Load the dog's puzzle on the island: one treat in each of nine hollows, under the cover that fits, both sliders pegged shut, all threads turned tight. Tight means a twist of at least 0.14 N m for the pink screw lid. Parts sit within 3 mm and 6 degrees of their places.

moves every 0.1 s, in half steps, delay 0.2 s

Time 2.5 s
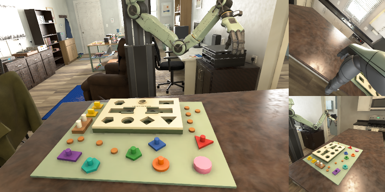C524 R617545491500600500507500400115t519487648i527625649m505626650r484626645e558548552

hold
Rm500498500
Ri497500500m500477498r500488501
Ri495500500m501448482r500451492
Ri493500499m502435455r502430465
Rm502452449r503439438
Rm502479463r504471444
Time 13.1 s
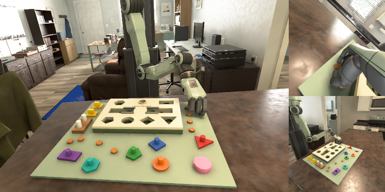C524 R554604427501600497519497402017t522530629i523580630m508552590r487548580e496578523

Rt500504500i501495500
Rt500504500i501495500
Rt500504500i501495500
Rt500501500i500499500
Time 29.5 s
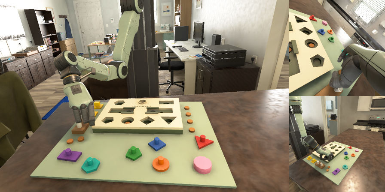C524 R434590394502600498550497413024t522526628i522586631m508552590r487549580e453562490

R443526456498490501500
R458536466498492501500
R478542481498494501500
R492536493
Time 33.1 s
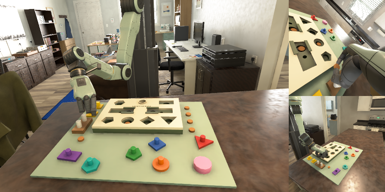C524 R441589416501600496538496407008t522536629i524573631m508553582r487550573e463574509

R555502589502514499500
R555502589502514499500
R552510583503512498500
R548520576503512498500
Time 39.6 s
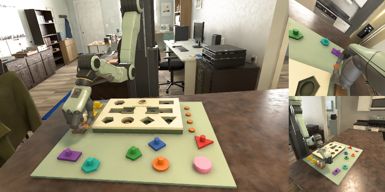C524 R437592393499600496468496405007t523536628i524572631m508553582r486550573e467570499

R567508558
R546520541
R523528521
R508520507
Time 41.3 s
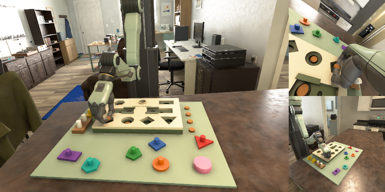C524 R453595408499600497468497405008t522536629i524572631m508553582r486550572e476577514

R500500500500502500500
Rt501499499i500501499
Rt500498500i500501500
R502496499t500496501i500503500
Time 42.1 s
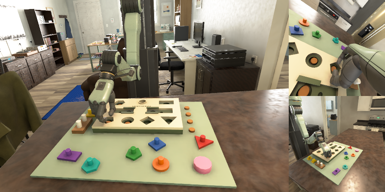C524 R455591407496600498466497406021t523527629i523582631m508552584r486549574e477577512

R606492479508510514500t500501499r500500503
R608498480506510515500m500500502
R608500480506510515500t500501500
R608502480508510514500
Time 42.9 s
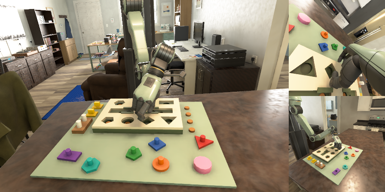C524 R497589400476597509455497411025t522526629i522587631m508552589r486548580e495571499

R604500480505508513500
R596502483507508512500
R583510485506508510500
R568522487505506509500
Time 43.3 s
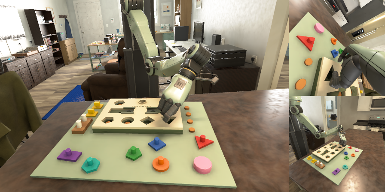C524 R523589395466592518447496415025t522526629i522587631m508552589r486548580e514558486

R559528487504506507500
R543534491501506506500
R525544495501504506500
R511538499502502503500
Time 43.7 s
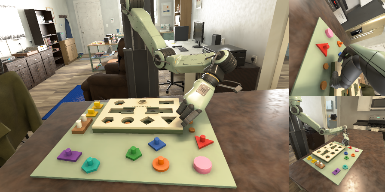C524 R536595393460589522443495418025t522526629i522587631m508552589r486548580e525547479

hold
hold
R498500501
hold
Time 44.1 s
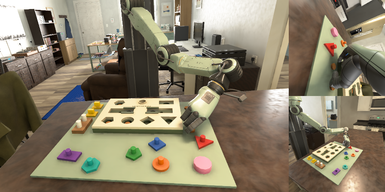C524 R537600393459588524442495419025t522526629i522587631m508552589r486548580e527545477

hold
R502506499t500503500i500497500
R502514499t500505500i501495500
R502516499i501495500
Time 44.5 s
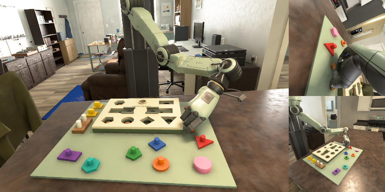C524 R537600393459588523442495418025t522526629i522587631m508552589r486548580e527545477

R500514500t500503500i501495500
R500512500t500502500i500495500
R500508500i500495500
Rt501502500i501495500
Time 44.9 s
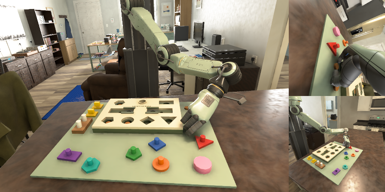C524 R538603393459588524442495418017t522531629i523580631m508552589r486548580e527544477

Rt501503500i501495500
Rt501504500i501495500
Rt501504500i501495500
Rt500504500i500495500
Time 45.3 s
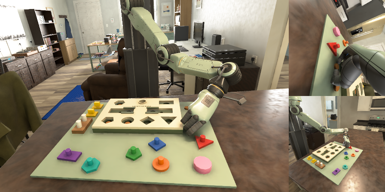C524 R537603392459588523442495419011t522534628i524575631m508552589r486548580e527544477

Rt500499500i500499499
Rt500501499i500497498m500500498r501500498
Rm500499496r501500496
R499502503
R499486503m500500496r500500496
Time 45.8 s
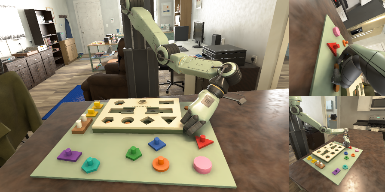C524 R537603392459588523442495419009t522535628i524575630m508552588r487548579e527544477

R497464502501498502500m500500497r500501497
R484446504500494500500i500498500m500501497
R470442508500492500500
R452450513502492499500
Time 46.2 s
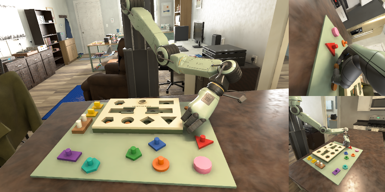C524 R537600392459588523443495418008t522536628i524574630m508552584r487549574e527545477

R434464517502492499500
R420480520501490502500
R412492522501490502500
R407498523501490502500t500502500i500497499
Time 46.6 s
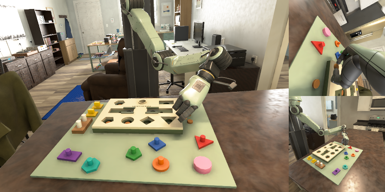C524 R525589396458589520449495414009t522536628i524573631m508553582r487549573e516557485

R405500524501490502500m500500499
R409504522501490502500r499500499
R420514520501490502500
R438524517501492502500
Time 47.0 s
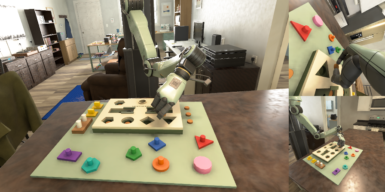C524 R507588400456588517456495411008t522536629i524573630m508553582r487549573e507565492

R470532508
R494530501
R502516499
R502504499498500501500
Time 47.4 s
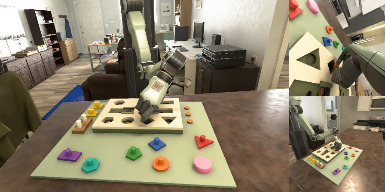C524 R494592403455588515461496408008t522536629i524573630m508553582r486549572e499571499

hold
hold
Ri500499500
Rt500501500i500499500
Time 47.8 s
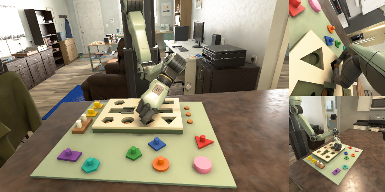C524 R494595403455588514461495408008t522536629i524573630m508553581r486549572e499571500

R500500500500502500500t500499500i500501500
hold
Rt500498500i500501500
R503496501t500498500i500501500
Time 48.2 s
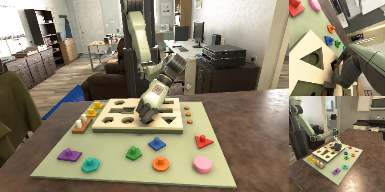C524 R494595403455588515460495408009t522535629i524574631m508553581r486549572e499571500

R512484500t500495500i499504500
R526474501t500493500i499509499m500500503r500499503
R553480504500502500500t500491500i499511500m500500506r500499505
R578492509500504500500t500495500m500500506r501499506
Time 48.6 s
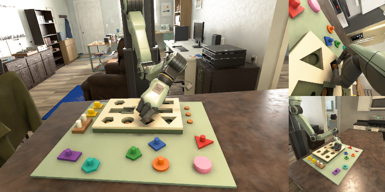C524 R496592403455588515460495408014t522532629i523576631m508553582r486549572e500570499

R593498510500506500500t500499500m499500505
R597500509502506499500
R597500509502506499500r500500501
R594502509500506500500
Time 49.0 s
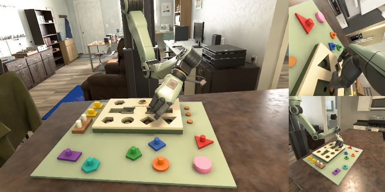C524 R513591405455588516457495410025t522526629i523586631m508552588r487548579e510566495

R587516508499506498500
R578530509501504497500
R551538505502504499500
R523538501
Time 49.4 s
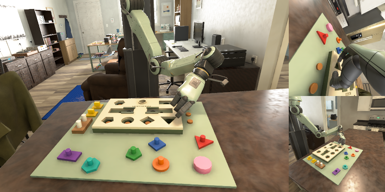C524 R531592407456588518453495412024t522526629i523586631m507553589r487548579e518561493

R504526500
R498508501499500498500
hold
hold
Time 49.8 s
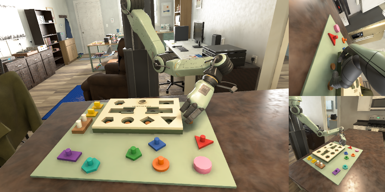C524 R539600407456588520452495413024t522526629i523586631m507553589r487548579e522559492

R501508497t500502500i500498500
R501516497t500505500i500495500
R502516499i500495500
R500516500t500504500i500495500
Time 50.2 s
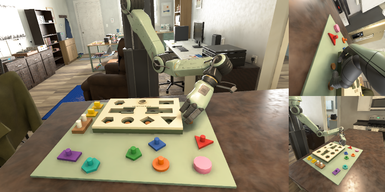C524 R539600407457588519452495413024t522526629i523586631m507553589r487548579e522559492

R500512500i501495500
R500508500i501495500
Rt501502500i501495500
Rt501503500i501494500
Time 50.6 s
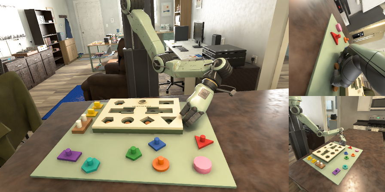C524 R539603407457588519452495413016t521531629i523579631m507552589r487548579e522559492

Rt501504500
Rt501504500i501494499
Rt501504500i501494499
Rt500503500
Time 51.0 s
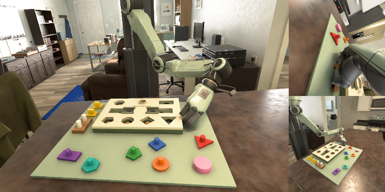C524 R539603407457588519451495413011t522534629i523577631m507552589r487548579e522559492

Rt500499500i500498499
Rt500500499i500497498m500500497r500501497
R499504503t501501499i501496498m501500496r500500496
R499488503500498500500
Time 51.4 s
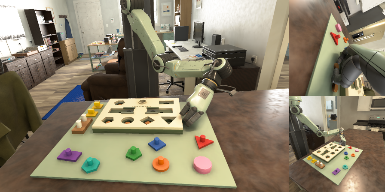C524 R539603407457588519451495413009t522536628i524575631m507552589r487548579e522559492

R497468502500494500500m500500496r500500497
R483446498500490500500i500498500
R463440496500488500500r500501498
R440454491500486500500m500500499
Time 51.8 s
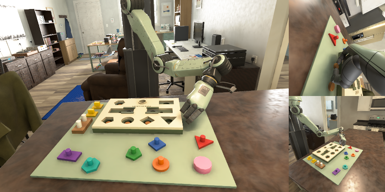C524 R537597407456588517455495411008t523536628i524574630m508553583r487549574e521561493

R424476488503484501500
R421496487501484502500
R431508488500486500500
R457518492500492500500t499502499i500497499
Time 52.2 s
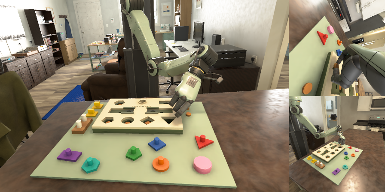C524 R524590405455588513465495407008t523536628i524574631m508553583r487549573e514564495

R480524497498496501500
R496518500
hold
hold
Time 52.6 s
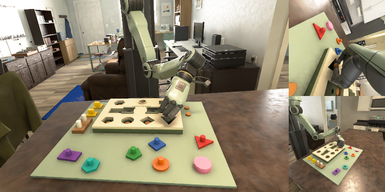C524 R516594403454588510470495405008t522537628i524574631m508553582r487549573e507568499

Rt500501500i500498500
Ri500499500
Rt500499500i500501500
R500500500500502500500
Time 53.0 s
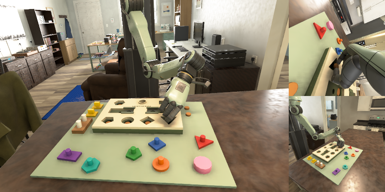C524 R516594403454588509470495405008t522536628i524574631m508553582r487549573e507569499

Rt500499500
R501496502t500498500i500501500
R508484509500492500500t500496500i499503500
R517474522501484497500t500492501i499509499m500500502r500500502
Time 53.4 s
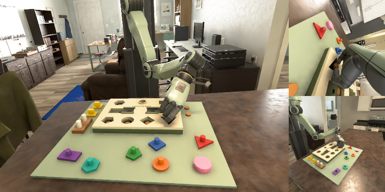C524 R516594403454588510469495405010t522535628i524575631m508553582r487549573e507569499

R534480543502476495500t500491501i499511499m500500504r500499504
R546490561501470493500t500494500m500500505r500499505
R553498569501468493500t500498499m500500505r500499504
R553500569501468493500
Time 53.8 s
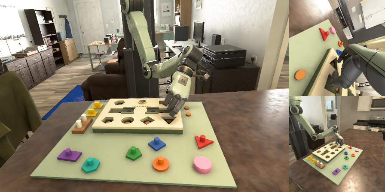C524 R523590412456590502487496401024t522526629i523586630m508552586r487548577e505572507

R553502569502468492500
R553506569502468492500r500500501
R551516565502468492500
R547530558502468492500
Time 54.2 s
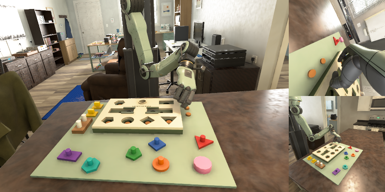C524 R535591427462592492511496401025t522526628i522587630m508552589r487548579e501577520

R529542539502474495500
R513544518502482495500
R504528507
R500510500
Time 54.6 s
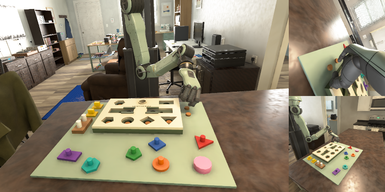C524 R542597435467593486529496404025t522526628i522587630m508552589r487548580e496579528

hold
R500500500500500500500
R500500500t501501500i500499500
R500508500t500505500i500495500
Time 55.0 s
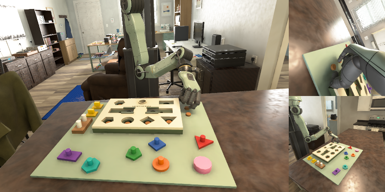C524 R543600436469594485531496405025t522526628i522587630m508552589r487548580e494580530

R500516500
R500518500i500495500
R502516499t500502500i500495500
R500512500i500495500
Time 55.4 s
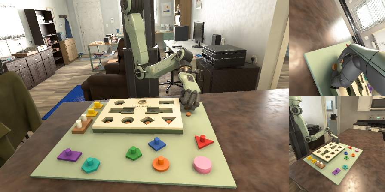C524 R543602435469594485531496405018t522530628i523582630m508552589r487548580e493580530

R500508500t500502500i500495500
Rt500503500i500495500
Rt501504500i501495500
Rt501504500i501495500
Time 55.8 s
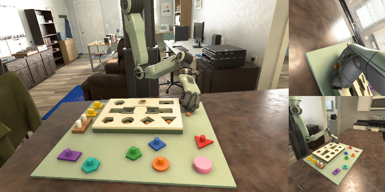C524 R543604435469594485531495405014t522532628i523578630m508552589r487548580e493580531

R499506503t500504500
Ri501495500
Rt500498500i500499500
Rt500500499i500497499m500500499r500500498
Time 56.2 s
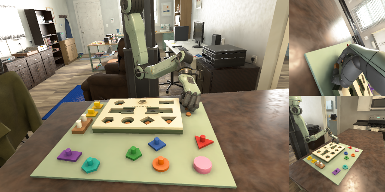C524 R543604435469594485531495405010t522536628i524577631m508552589r487548580e493580530

Rm500500496r500500497
R499504503r500500496
R498486504m500500496r500500496
R493466504m500500496
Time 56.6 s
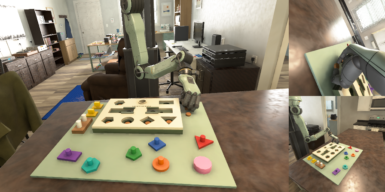C524 R543604435469594485531495405010t522536628i523576630m508553586r487548577e493580531

R480446505t500501500i500498499r500501498
R460440507
R435456511
R419478516i500498500
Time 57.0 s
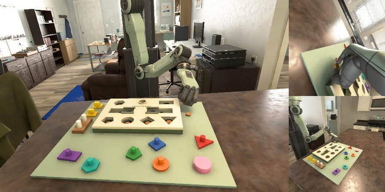C524 R540595436469594485531495405009t522536628i524575630m508553582r487549574e493580530

R419494519
R427506516
R453518510t500502500i500497499
R479524503r500501499
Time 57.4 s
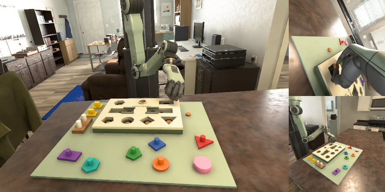C524 R523591440470594485531495405008t522536628i524575631m508553582r487549573e487581536

R494518501
hold
hold
R500500500t500503499
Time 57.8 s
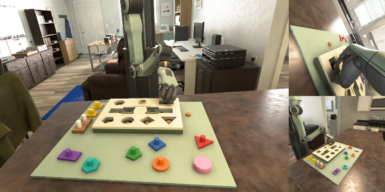C524 R518595441469594485531495405008t522536629i524574631m508552582r487550573e483581541

Rt500502499
Rt500501500i500499500
Rt500499500i500501500
hold
Rt500498500i500501500
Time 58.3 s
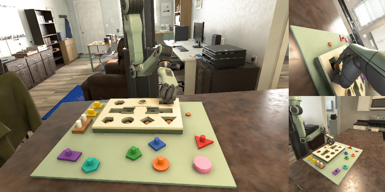C524 R518595441469594485531495405008t522536629i524574631m508552582r487550573e483581541

R500500500500502500500t500498500i500501500
R501498497t500496500i499503500
R508486493t500494501i499508500m500500502r500499502
R517476486t500491500i499510499m500500505r500499504
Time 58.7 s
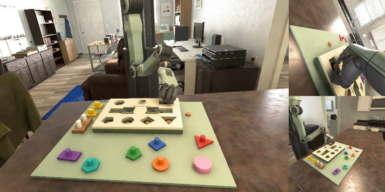C524 R518595440469594486530495405012t522533629i523576631m508552582r487550573e483581541

R535480469500502500500t500494500m500500506r500499505
R554492453500506500500m500500505r500499505
R565498445500506500500i500502500
R568504441500506500500t500501500
